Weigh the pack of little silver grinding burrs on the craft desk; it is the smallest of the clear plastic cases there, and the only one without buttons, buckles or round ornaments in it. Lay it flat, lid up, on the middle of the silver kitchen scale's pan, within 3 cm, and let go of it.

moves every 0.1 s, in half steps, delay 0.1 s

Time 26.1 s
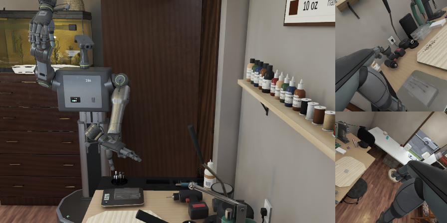C515 R357522624500600500501500400114t518487647i525624648m505625649r485625645l467623622e322532693 L440682629532594488412534533114t517505648i532329615m505331633r488455569l475455565e412682720

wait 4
L497498502
hold
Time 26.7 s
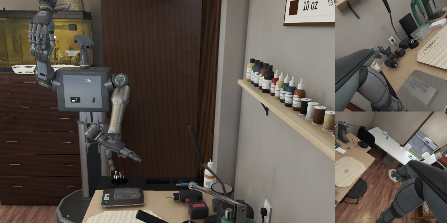C515 R357522624500600500501500400114t518487647i525624648m505625649r485625645l467623622e322533693 L440682630532594488412534533114t517505648i532329615m505331633r488455569l475455565e412682720

hold
L500498503
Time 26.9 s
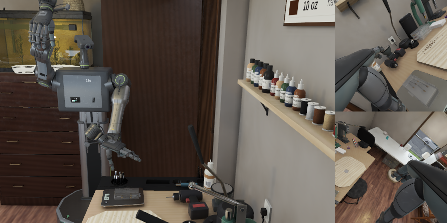C515 R357522624500600500501500400114t518487647i525624648m505625649r485625645l467623622e322533693 L440682630532594488412534533114t517505648i532329615m505331633r488455569l475455565e411682720

hold
hold
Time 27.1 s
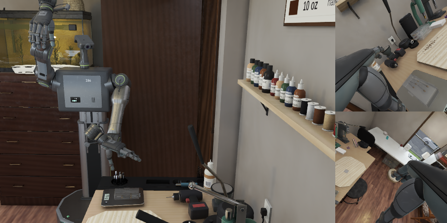C515 R357522624500600500501500400114t518487647i525624648m505625649r485625645l467623622e322533693 L440682630532594488412534533114t517505648i532329615m505331633r488455569l475455565e411682720

hold
hold
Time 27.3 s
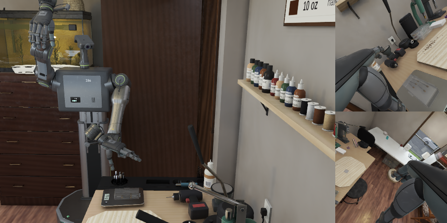C515 R357522624500600500501500400114t518487647i525624648m505625649r485625645l467623622e322533693 L440682630532594488412534533114t517505648i532329615m505331633r488455569l475455565e412682720

hold
hold
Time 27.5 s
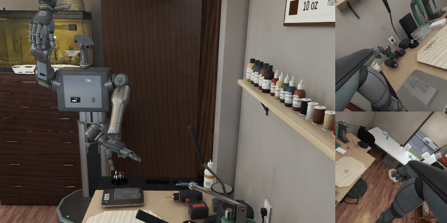C515 R357522624500600500501500400114t518487647i525624648m505625649r485625645l467623622e322533693 L440682630532594488412534533114t517505648i532329615m505331633r488455569l475455565e412682720

done
